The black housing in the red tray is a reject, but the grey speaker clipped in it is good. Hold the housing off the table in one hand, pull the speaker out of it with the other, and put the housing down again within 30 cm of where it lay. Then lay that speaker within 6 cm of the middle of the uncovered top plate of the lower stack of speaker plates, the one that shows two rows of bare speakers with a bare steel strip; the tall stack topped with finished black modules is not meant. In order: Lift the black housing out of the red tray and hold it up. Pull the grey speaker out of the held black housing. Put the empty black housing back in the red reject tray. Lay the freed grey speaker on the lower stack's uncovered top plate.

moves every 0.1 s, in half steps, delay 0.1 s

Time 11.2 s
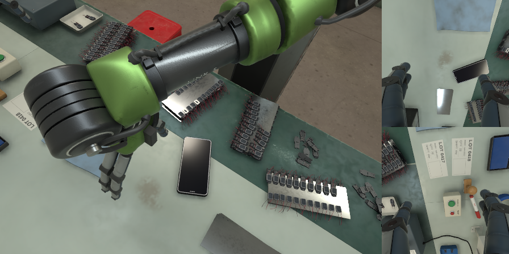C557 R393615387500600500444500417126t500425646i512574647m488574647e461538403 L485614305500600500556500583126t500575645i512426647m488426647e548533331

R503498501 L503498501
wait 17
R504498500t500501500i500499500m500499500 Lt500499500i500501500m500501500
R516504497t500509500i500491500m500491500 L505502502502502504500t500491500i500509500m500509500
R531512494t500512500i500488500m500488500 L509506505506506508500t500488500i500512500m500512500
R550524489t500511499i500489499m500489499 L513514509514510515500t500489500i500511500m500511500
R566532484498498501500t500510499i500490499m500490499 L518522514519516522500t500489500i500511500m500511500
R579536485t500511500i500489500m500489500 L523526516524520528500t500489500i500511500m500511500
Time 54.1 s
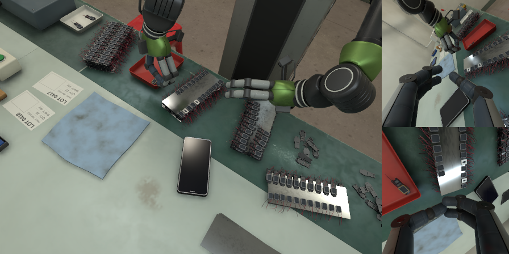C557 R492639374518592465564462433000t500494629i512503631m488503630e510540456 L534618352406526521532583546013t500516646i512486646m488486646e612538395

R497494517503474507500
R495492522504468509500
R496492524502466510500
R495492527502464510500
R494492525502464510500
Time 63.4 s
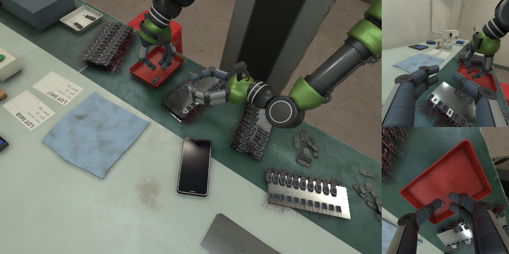C557 R487647400505600497590497544012t500485645i512514647m488514647e508532472 L513629366403517516516500599025t500521646i512480646m488480646e606547364

hold
R501510497502500499500
R500520496
R498526496502498499500
R499524498
R500520500
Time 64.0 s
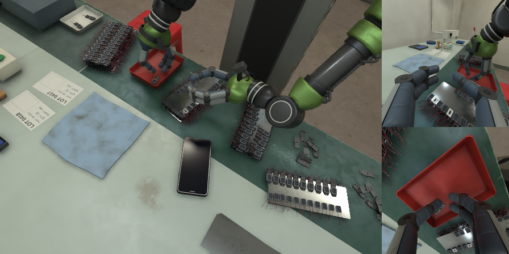C557 R487650400505600498590496544012t500485645i512514647m488514647e510533469 L513629366403517516516500599025t500521646i512480646m488480646e606547364

R500516500
R500510500 L500500500
hold
hold
Rt500498501
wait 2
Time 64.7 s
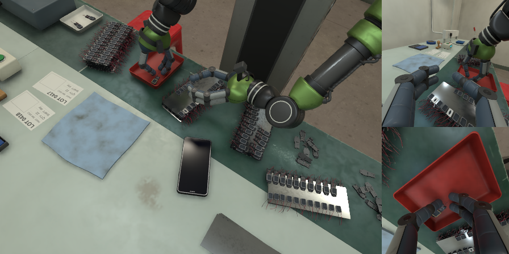C557 R487652400505600498589497545011t500486645i512514647m488514647e510534468 L513629366403517516516500599025t500521646i512480647m488480646e606547364

Rt500503501i500495500m500495500
hold
Rt500504501i500495500m500495500
Rt500504500i500495500m500495500
Rt500505500i500495500m500495500
Rt500505500i500495500m500495500
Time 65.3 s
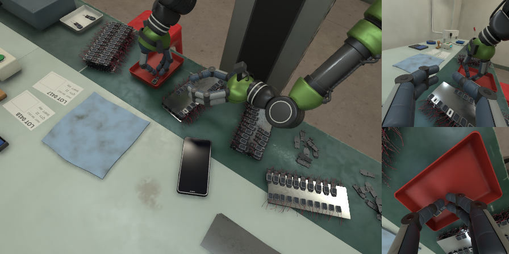C557 R487652399505600498589497545000t500491645i512507647m488507647e510534468 L513629366403517516516500599025t500521646i512480646m488480646e606547364

Rt500502499i500498499m500497499
Rt500508496i500493497m500492496
Rt500514493i500488495m500488494
Rt500515493i500488495m500488494
Rt500511494
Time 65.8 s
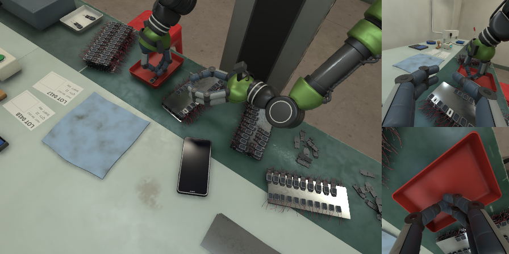C557 R487652400505600498589496545000t500500642i512504645m488496642e510534468 L513629366403517516516500599025t500521646i512480646m488480646e606547364

hold
Rm500497499
hold
R501502502500502500500
R501498502500506500500
R504496503500512500500
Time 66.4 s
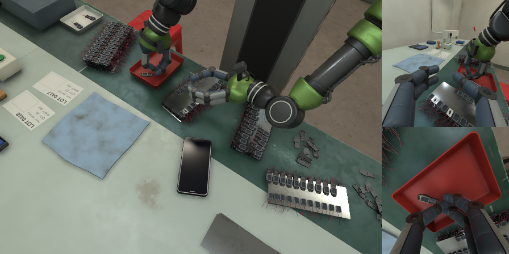C557 R487652400505600498590496544000t500500642i512503645m488494642e509534468 L513629366403517516516500599025t500521646i512480647m488480646e606547364

R504496505500520500500i500489495
R508498507500528500500t500504498i500493497m500502501
R508500507500534500500t500497502i500498500m500507504
R511500508500536500500t500495502i500499500m500508504
R511500508500538500500i500499500m500508504
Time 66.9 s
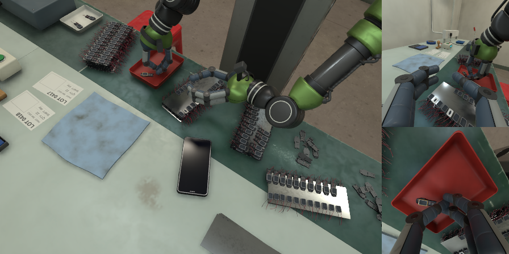C557 R488652401505600497596496527000t500499643i512504646m488495643e497534468 L513629366403517516516500599025t500521646i512480647m488480646e606547364

R511500508500538500500t500496501m500508503
R511500508500538500500m500509503
R511500508502538499500t500496501
R512500507502538499500
R512500506502538499500t500495501m500510504
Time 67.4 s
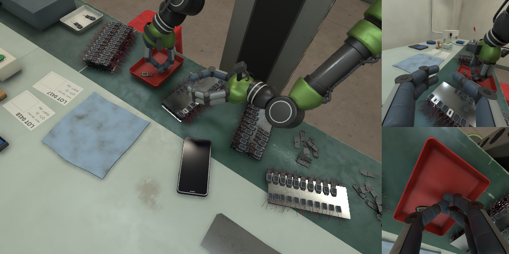C557 R490652403504600496600496501000t500498642i512504646m488495642e488535465 L513629366403517516516500599025t500521646i512480646m488480646e606547364

R512500507501538502500
R511500508501538502500t500494502i500499500
R511500508500536500500t500494502m500511505
R510500506500532500500m500512505
R509500505500528500500
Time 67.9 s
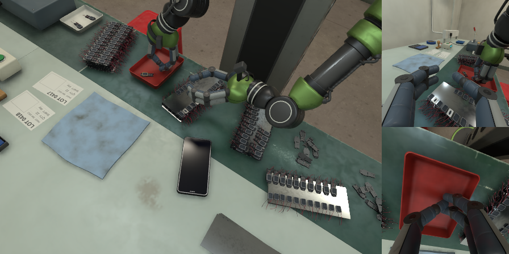C557 R492652404503600495597496476000t500497642i512504646m488495642e485536461 L513629366403517516516500599025t500521646i512480647m488480646e606547364

R506500504502520499500t500494502
hold
Rm500513505
Rt500494502
hold
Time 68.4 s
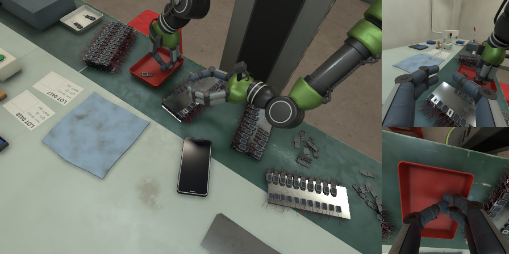C557 R493652405503600496595496468000t500497641i512504646m488495641e486537461 L513629366403517516516500599025t500521646i512480646m488480646e606547364

hold
Rt500492502i500501500m500514506
Rt500487503i500507501m500520506
Rt500481504i500513501m500526507
Rt500480504i500513501m500527507
Rt500483503i500511500m500524506
R502500499t500494501i500507500
Rt500496500i500502500m500503500
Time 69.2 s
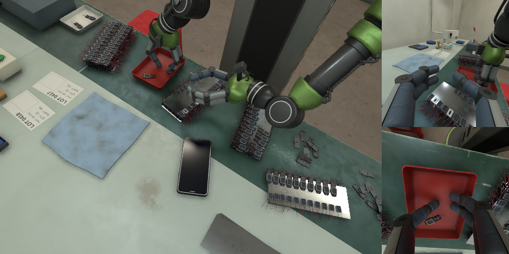C557 R493652405503600496595496468023t500478644i512518647m488519647e486537461 L513629366403517516516500599025t500521646i512480647m488480646e606547364

Rt500504498i500493498m500495498
Rt500512495i500487496m500489496
Rt500515494i500486495m500487495
R500496500i500491497
R500488500t500492505i500509503m500508503
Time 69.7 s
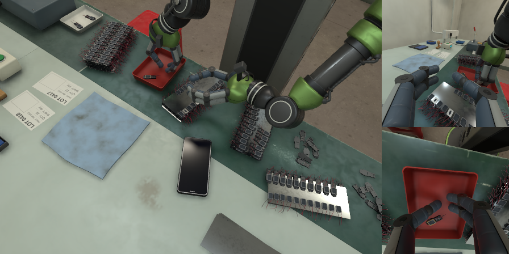C557 R493652405503600495595496468001t500489640i512507643m488508643e486537461 L513629366403517516516500599025t500521646i512480646m488480646e606547364

R500480500t500491505i500508503m500508503
R500476500t500492505i500510504m500509504
R502478499t500498502i500505502
R502486499i500503501
hold
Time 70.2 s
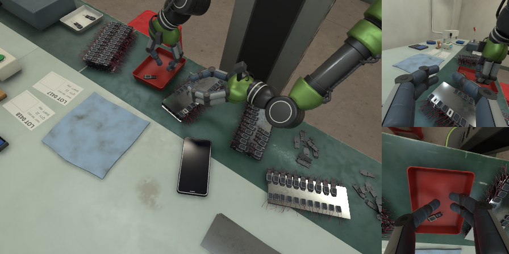C557 R493648405503600495595496468018t500481645i512516647m488517647e485536463 L513629366403517516516500599025t500521646i512480646m488480646e606547364

Rt500501500
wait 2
R499498498500504500500m500499500
R496498497500512500500
R493498494500522500500
R491496491500530500500
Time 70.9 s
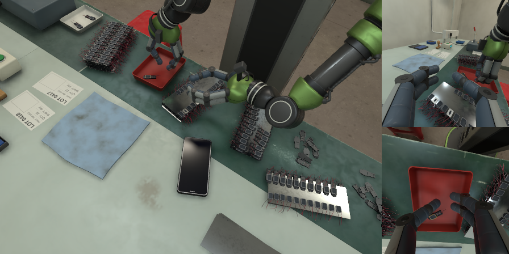C557 R492648404503600495593496465018t500482645i512517647m488516647e488536463 L513629366403517516516500599025t500521646i512480646m488480646e606547364

R488496488499538498500
R487496486499542498500
R487496486501544497500
R487496486502542499500
R487496486502542499500
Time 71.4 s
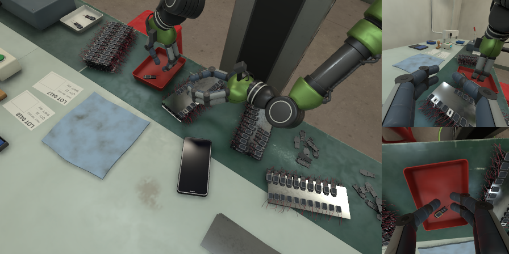C557 R490647402503600495581495442017t500482645i512517647m488516647e500538462 L513629366403517516516500599025t500521646i512480646m488480646e606547364

R487498486502542499500
R489500485501544497500
R490502485501544497500
R492504484501544497500
R492504484502544499500
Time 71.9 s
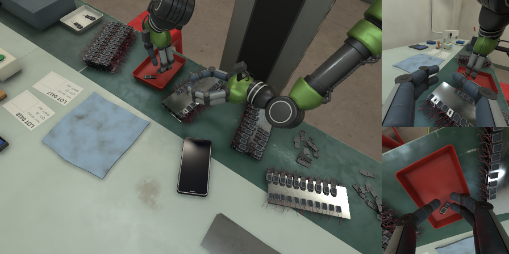C557 R488647399502600495561494421017t500482645i512517647m488516647e508540457 L513629366403517516516500599025t500521646i512480646m488480646e606547364

R492506484502542499500
R492504484502540499500
R494504487500534500500
R495502489500526500500
R497502495500516500500
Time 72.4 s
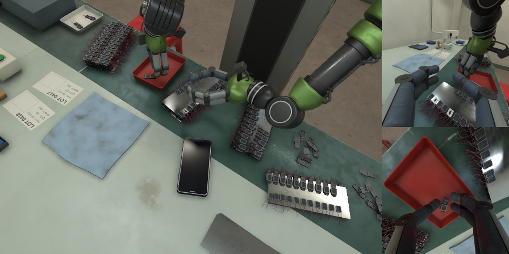C557 R486648396501600495537495407017t500482645i512517647m488516647e511542451 L513629366403517516516500599025t500521646i512480646m488480646e606547364

hold
hold
hold
R500508500500502500500
R498516501500506500500
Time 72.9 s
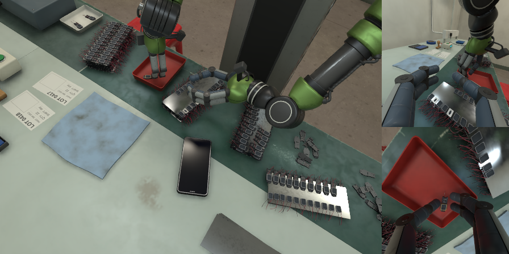C557 R486648396501600495532495405017t500482645i512517647m488516647e511543450 L513629366403517516516500599025t500521646i512480646m488480646e606547364

R499520503
R501518502
R501514502
R500512500
R500508500
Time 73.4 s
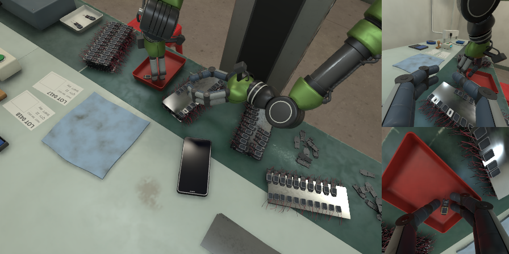C557 R486652396501600495530495405017t500482645i512517647m488516647e511543448 L513629366403517516516500599025t500521646i512480646m488480646e606547364

hold
R500504500499500498500
Rt500500501
hold
hold
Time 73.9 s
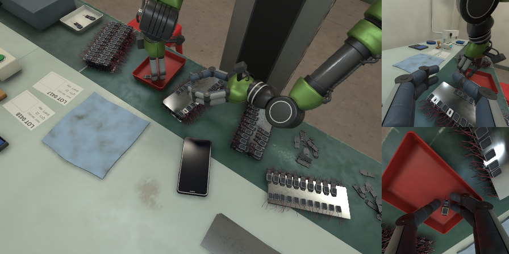C557 R486652396502600495530495405016t500483645i512517647m488516647e511543448 L513629366403517516516500599025t500521646i512480646m488480646e606547364

Rt500503501i500495500m500495500
Rt500504501m500494500
Rt500504500i500495500m500494500
R501506497t500505500i500494500m500494500
Rt500505500i500494500m500494500
Rt500505500i500494499m500494499
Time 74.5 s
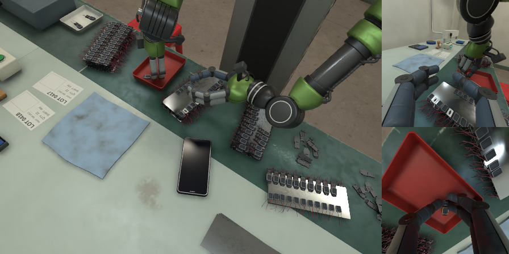C557 R486652396502600495530495405004t500488645i512510647m488509647e511543448 L513629366403517516516500599025t500521646i512480646m488480646e606547364

Rt500504500i500495499
Rt500499500i500499500m500498499
Rt500502499i500498499m500496499
Rt500503499i500497499m500496499
hold
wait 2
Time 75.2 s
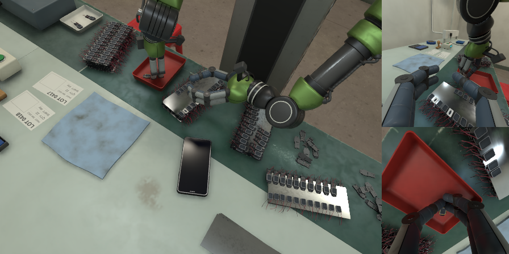C557 R486652396502600495530494405000t500491645i512503646m488505647e511543448 L513629366403517516516500599025t500521646i512480646m488480646e606547364

R502500499
R502498499
R500494500
R501492502
R501488502m500496498
R501488502
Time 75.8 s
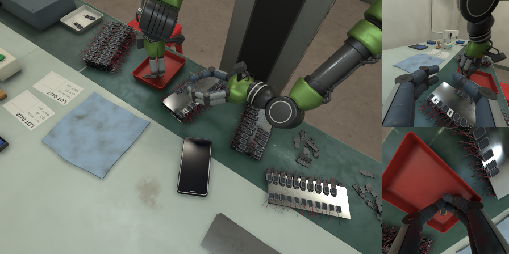C557 R486651396502600495530494405000t500492645i512503646m488506647e511543448 L513629366403517516516500599025t500521646i512480646m488480646e606547364

hold
hold
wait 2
R502498499501504497500
R504498498499508494500
R505496497498514486500
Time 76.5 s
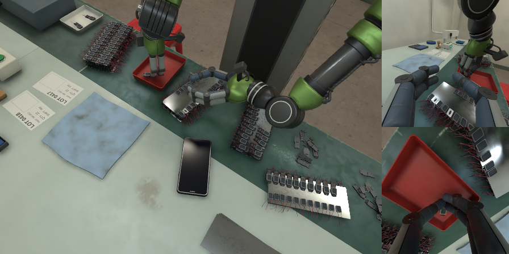C557 R486650396503600495529494404000t500492645i512503646m488506647e512543449 L513629366403517516516500599025t500521646i512480647m488480646e606547364

R510494498497520479500
R510492498494524474500
R513492498494528469500
R513492498493530468500
R514492498493530468500
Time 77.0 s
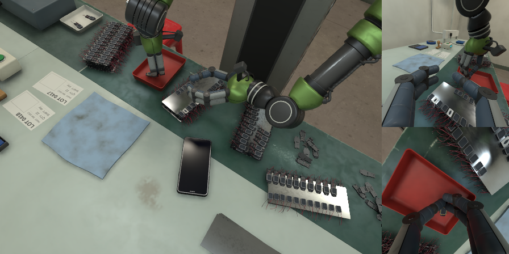C557 R488648396517598491513488402000t500492645i512503646m488506647e518544444 L513629366403517516516500599025t500521646i512480646m488480646e606547364

R514492496493530468500
R514492496493530468500
R513492498493530468500
R513492500495530467500
R513492500495530467500
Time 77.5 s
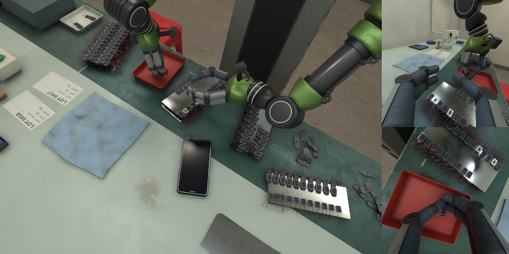C557 R491647395535592481490484402000t500492645i512503646m488506647e522545436 L513629366403517516516500599025t500521646i512480646m488480646e606547364

R514492498495530467500
R514492498493530468500
R513492498494528469500
R513494498494524474500
R514498498497520479500
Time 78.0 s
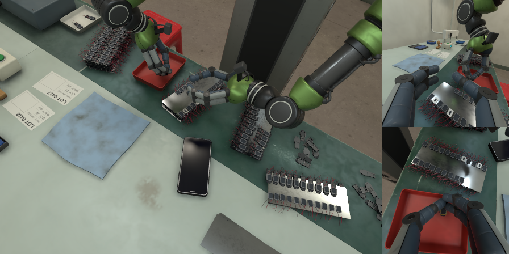C557 R494645394549581469467485407000t500492645i512503646m488506647e521546429 L513629366403517516516500599025t500521646i512480647m488480646e606547364

R514506496498512486500
R512510497
R510510498
hold
hold
